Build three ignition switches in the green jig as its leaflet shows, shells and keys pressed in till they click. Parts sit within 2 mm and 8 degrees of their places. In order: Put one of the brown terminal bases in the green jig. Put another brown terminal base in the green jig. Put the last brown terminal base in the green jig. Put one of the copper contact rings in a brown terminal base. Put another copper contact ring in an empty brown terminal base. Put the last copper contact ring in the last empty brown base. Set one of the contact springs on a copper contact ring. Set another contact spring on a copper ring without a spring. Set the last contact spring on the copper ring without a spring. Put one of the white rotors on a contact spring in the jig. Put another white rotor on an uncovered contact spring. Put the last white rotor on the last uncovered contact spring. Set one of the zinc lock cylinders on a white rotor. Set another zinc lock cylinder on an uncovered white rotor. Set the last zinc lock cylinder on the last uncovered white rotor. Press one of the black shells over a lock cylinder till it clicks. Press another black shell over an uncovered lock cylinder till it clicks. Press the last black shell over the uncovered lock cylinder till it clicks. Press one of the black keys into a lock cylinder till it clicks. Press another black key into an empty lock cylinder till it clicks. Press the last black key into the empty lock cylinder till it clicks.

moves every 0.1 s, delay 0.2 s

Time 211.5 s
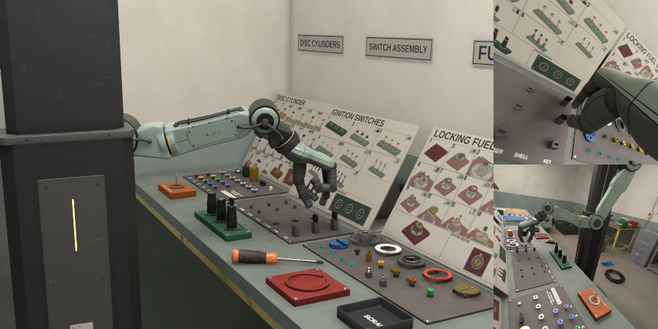C513 R542609632508600502596492525007t519538649i521574650m508552590r487548580e424566618

R499519500
R500514500
R500509500
R500505500
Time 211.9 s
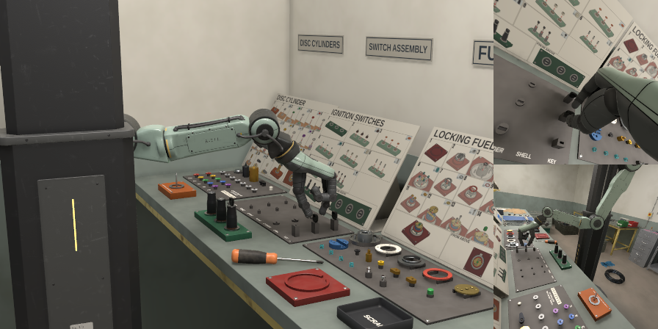C513 R542616632507600502596492525007t519538649i521574650m508552590r487548580e423566618

R499503500
hold
hold
hold
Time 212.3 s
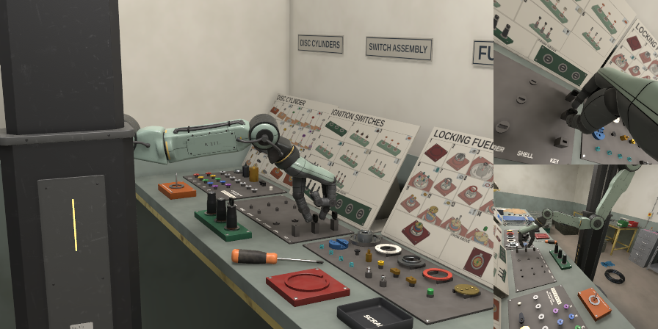C513 R541618632508600502596492525007t519538649i521574650m508552590r487548580e423566618

Rt500502500i500498500
Rt501505500i501495500
hold
Rt500504500i500495500
Rt500504500i500495500
Rt500504500i501495500
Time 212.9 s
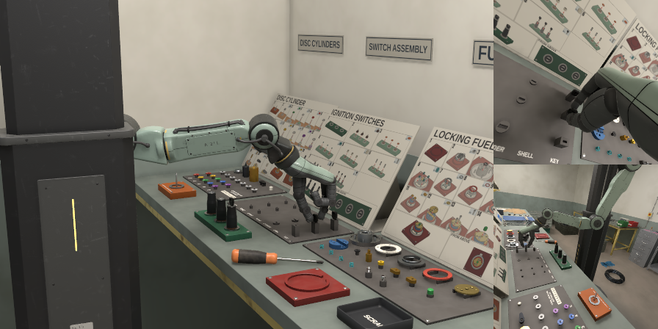C513 R541618632508600502596492525002t519541649i521571650m508552590r487548580e423566618

Rt500504500i501494500
Rt500503499i501495499
Rt501512495i502486494m500500497r500500497
Rt503522491i504478490m500499496r500500496
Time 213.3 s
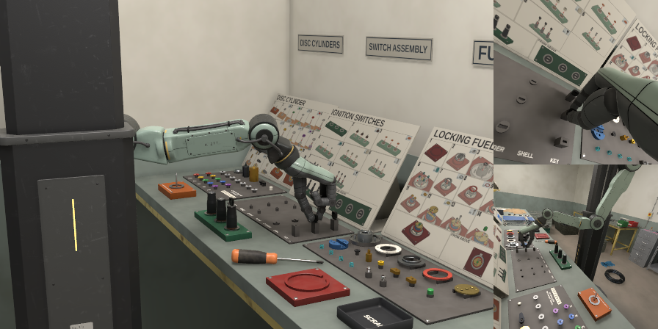C513 R541618632508600502596492525000t520545649i522567651m508552590r487548580e423566618

R500499500t503525490i504477489
R500494500i504477489m500500496r500500496
R500487500m500500496
R498480501m500500496r500500497
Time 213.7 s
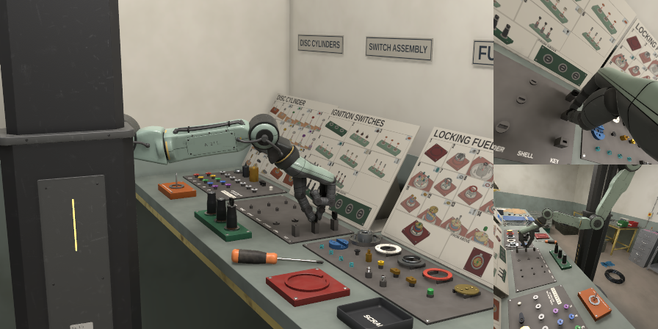C513 R541618632508600502596492525000t520546648i523564650m508552587r487548577e423566618

R496473502m500500496r500501497
R489467504
R480463505m500500496r500501497
R471468508
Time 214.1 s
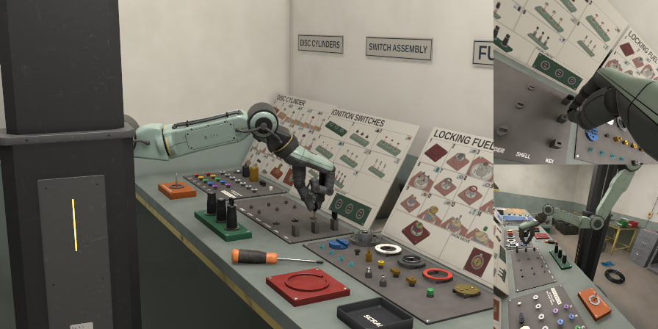C513 R541610632508600502596492525000t520547648i524564650m508552581r487549572e423566618

R464476510t504523491m500501497r500501497
R459484512
R457490513
R456495512m500501499r500501499
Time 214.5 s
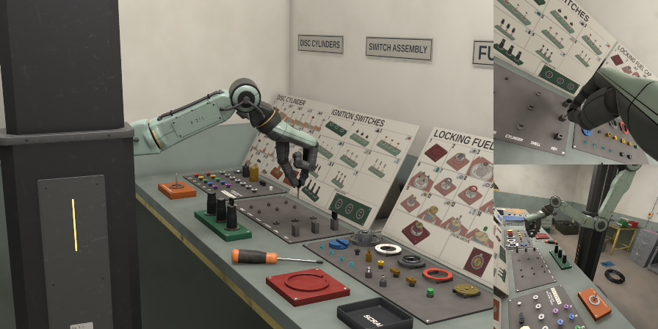C513 R529596636509600502596491525000t520547648i524564650m508552577r487550569e414568618

R455499513
R455501513
R455501513
R455501512
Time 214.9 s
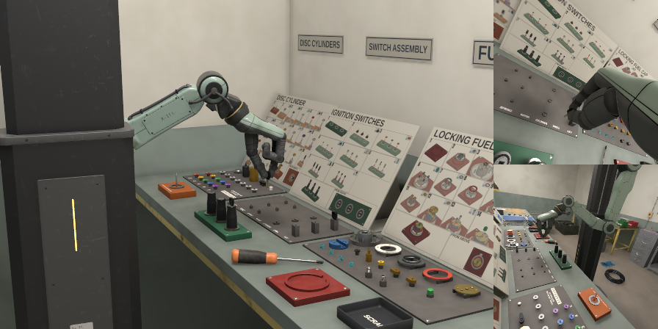C513 R509593641509600502596491525000t520547648i524564650m508554576r487551567e397571618

R457502512
R463504511
R472505508t505523491
R486504504
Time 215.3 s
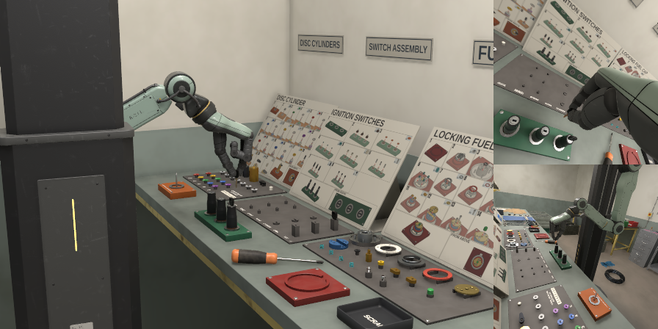C513 R490593647508600502596491525000t520547648i524564650m508554576r487551567e379570615

R496502501
hold
hold
R500510501498500499500
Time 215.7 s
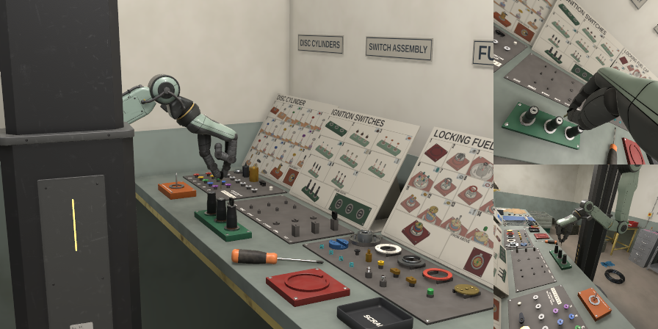C513 R482595649508600502596491525000t520547648i524564650m508554576r487551567e372569612

R499518501497500498500
R499515500
R500508500499500499500
R501507500t506523490
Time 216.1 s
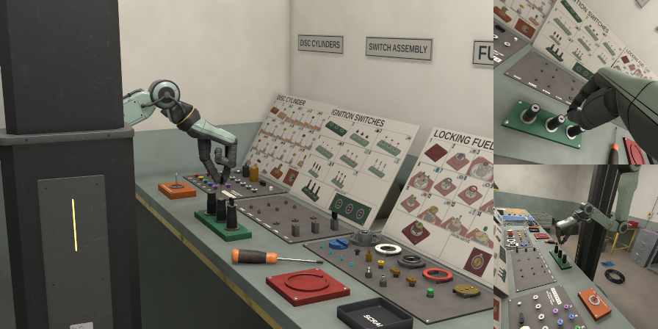C513 R482599649509600499596491525000t520547648i524564650m508554576r487551567e371569611

R500508500
R499509499
R500509499
R500510500
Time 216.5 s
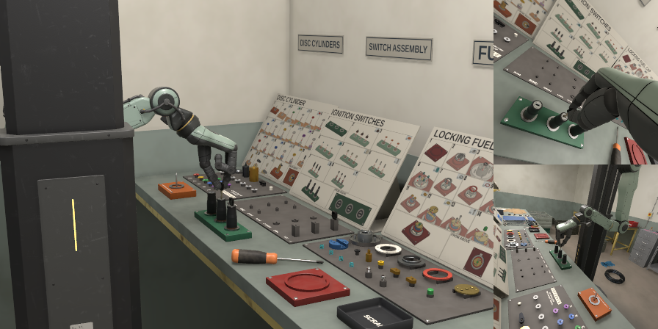C513 R482602649510600499596491526000t521547648i524565650m508554576r487551567e370568610

R500511500
R500511500
R499513500
hold
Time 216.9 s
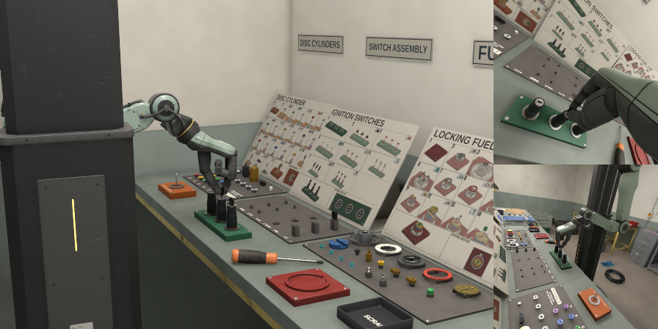C513 R482606649510599499596490526000t521547647i524565650m508554576r487551567e369568610

hold
hold
R500503500500503501500
R500501500499504500500t506522491
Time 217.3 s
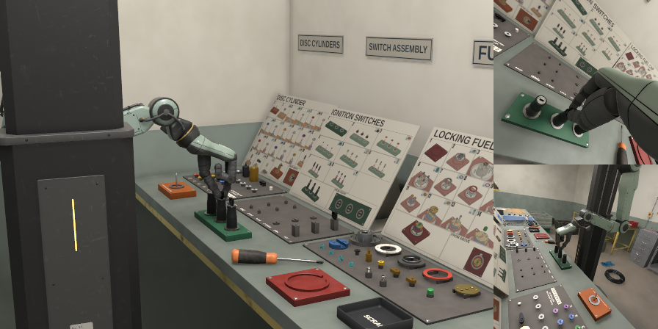C513 R482608649511599499596490525000t521547647i524565650m508554576r487551567e368568610

R500500500499503500500
hold
R500501500
hold
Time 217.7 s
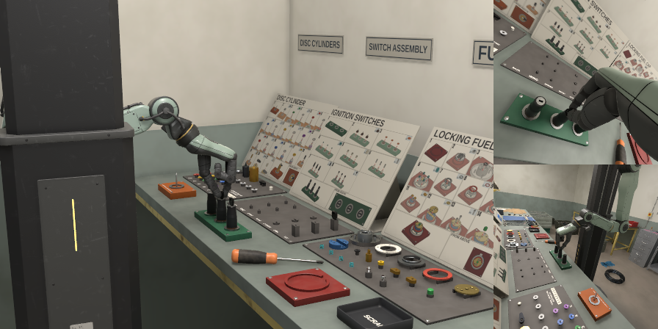C513 R482608649510599498597490522000t521547647i524565650m508554576r487551567e369568609

Rt505517494i501481492
Rt502506498i500494498
Rt501500500i501500500
Rt501500500i501501500
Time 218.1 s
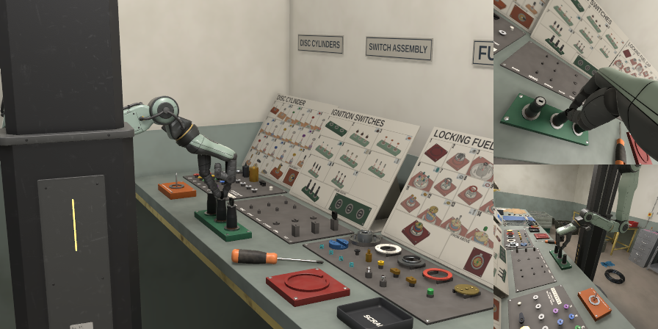C513 R482608649510599498597490521000t521547648i523565650m508554576r487551567e369568609

Rt500499500i501501500
hold
Rt500497500i500502500
Rt500493500i499507500m500499504r500499503
Rt500492500i498507499m500498508r500497507
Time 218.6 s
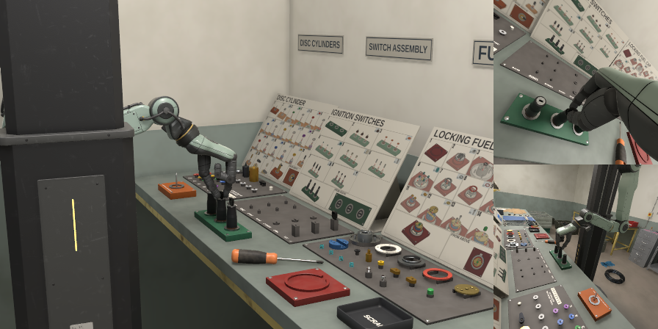C513 R482608649510599498597491521000t521545648i524567650m508554576r487551567e369568609

Rt499495501i497505500m500498509r500498509
R500498500t499499501m500500507r500498507
R500492500m500500503r500500505
R501484500m500500503r500500503
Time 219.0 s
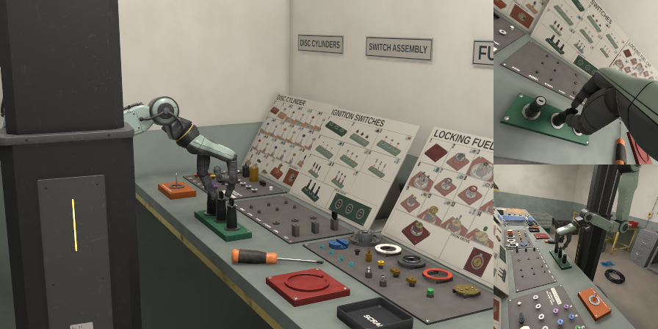C513 R482608649510599498597491521007t520537648i522575650m508551584r487549575e369568609

R510476499m500500503r500500502
R521472497500499500500
R535481495m500501502
R546494493501499501500
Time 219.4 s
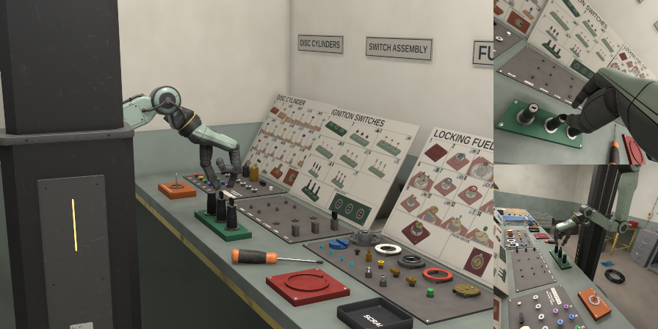C513 R485600648511599498597490521006t520538649i521575650m508552588r487548579e371569610

R550499492
R550499491
R549500492500499500500
R549500492501499500500
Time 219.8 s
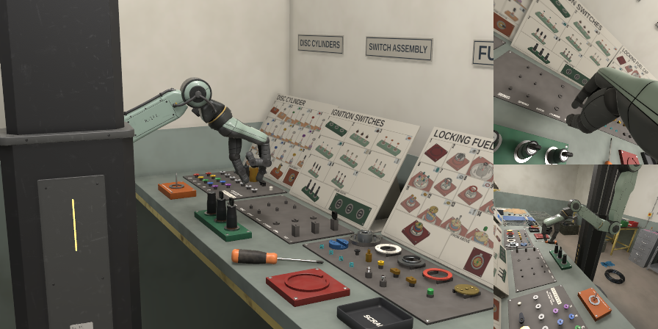C513 R505597645509600499597491523006t520538649i521575650m508552590r487548579e389571617

R550501492501500500500
R550502492
R550504492501499500500
R549506492
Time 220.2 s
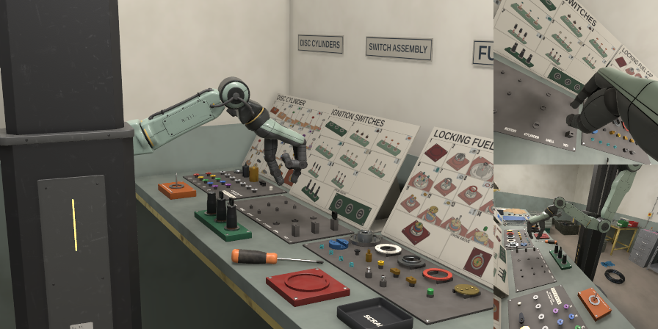C513 R527597642508600500597492524006t520538649i521575650m508552590r487548579e411569620

R547512493
R542519493500500499500
R528524496
R513524498
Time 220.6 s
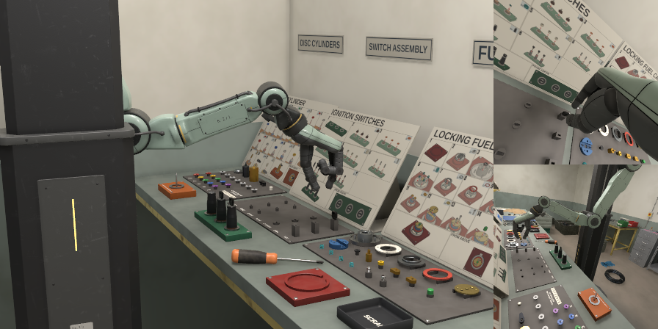C513 R549601638507600501597493525006t520538649i521575650m508552590r487548579e430563620

R503516500
hold
hold
hold
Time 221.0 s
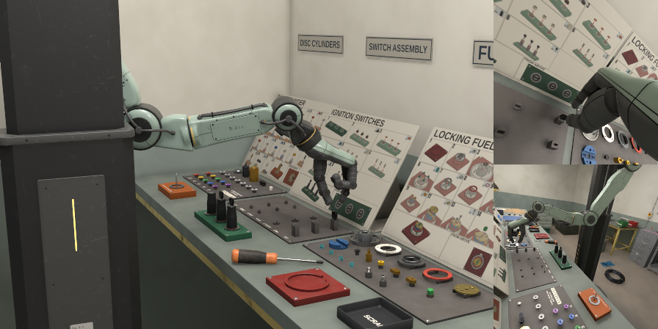C513 R555609638507600501597493525006t520538649i521575650m508552590r487548579e437560620

R500511500
R500520500
R499519500
R500513500
